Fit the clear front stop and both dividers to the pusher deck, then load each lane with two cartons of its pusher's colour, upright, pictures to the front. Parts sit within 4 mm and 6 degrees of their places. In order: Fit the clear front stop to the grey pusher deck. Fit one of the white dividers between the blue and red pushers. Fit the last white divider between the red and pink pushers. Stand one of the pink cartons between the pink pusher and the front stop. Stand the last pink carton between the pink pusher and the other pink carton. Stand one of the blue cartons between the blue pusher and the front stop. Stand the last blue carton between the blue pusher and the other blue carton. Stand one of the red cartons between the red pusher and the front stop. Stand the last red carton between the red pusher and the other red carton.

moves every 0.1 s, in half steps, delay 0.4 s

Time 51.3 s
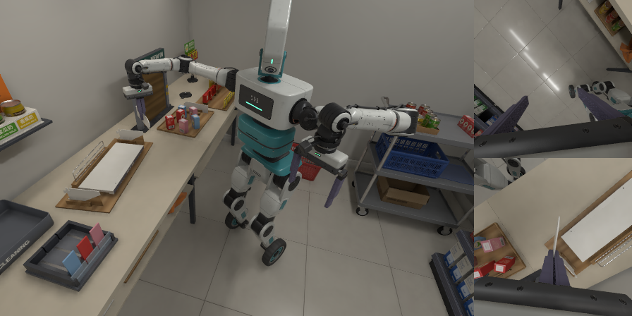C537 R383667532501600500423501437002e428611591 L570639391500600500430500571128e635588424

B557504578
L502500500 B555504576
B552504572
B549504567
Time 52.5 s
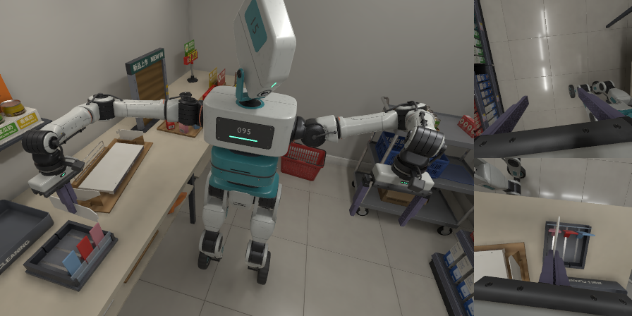C537 R379667385500600501471501404002e384611462 L613640371500600500402500520128e648588435

hold
hold
R500500498
hold
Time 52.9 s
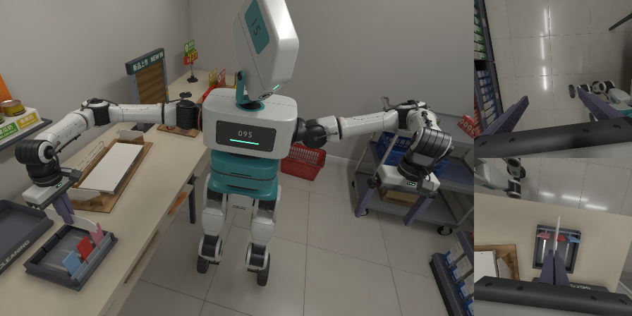C537 R381667378500600501474501404002e383611451 L615640370500600500401500517128e649587436

hold
R493502495
R481504487
R465510476
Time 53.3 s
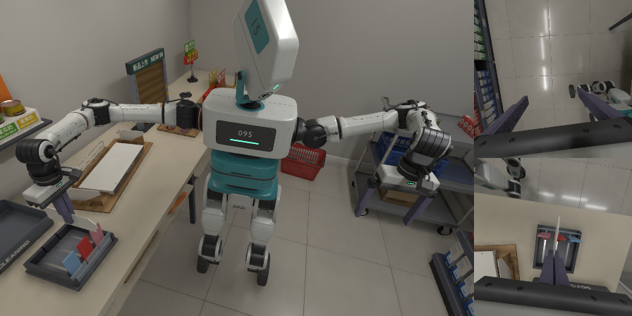C537 R381667378500600500474500404002e383611452 L615640371500600500401500517128e649587436

R455518466
R455536464
R460554471498498502500
R474566482
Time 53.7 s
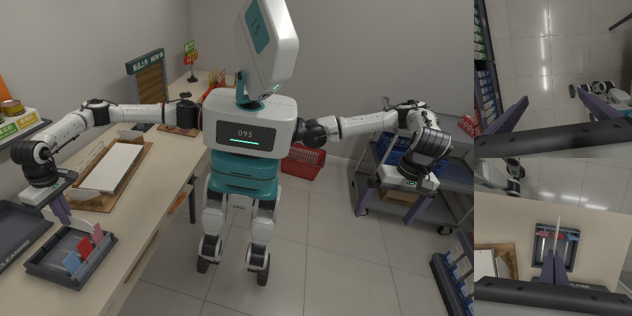C537 R378668376501600501474501404002e384611450 L615640370500600500401500517128e649587436

R491570494
R498568498
R500564500
R500548500
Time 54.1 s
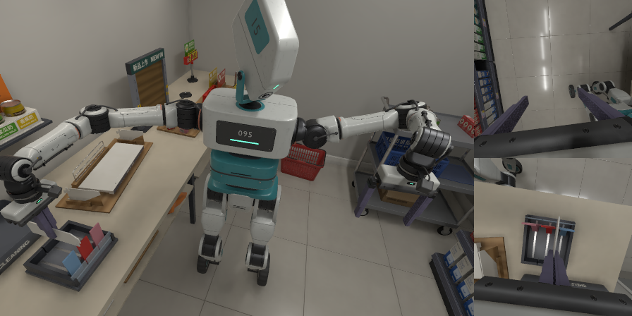C537 R369677369500600501474501403002e386612442 L615640370500600500401500517128e649587436

R500528500
R500512500
hold
hold
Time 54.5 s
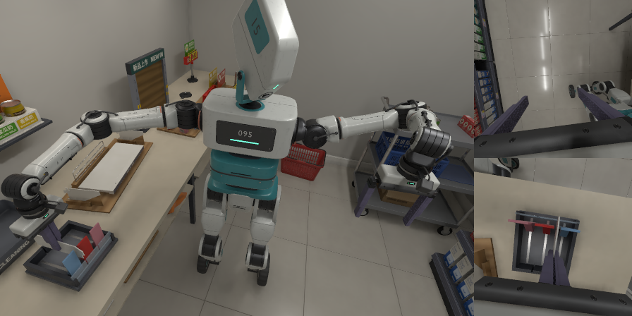C537 R368692369500600500475500403002e386618441 L615640370500600500401500517128e649587436

hold
R504500499502502500500
R506502499
R504504499
R502506502
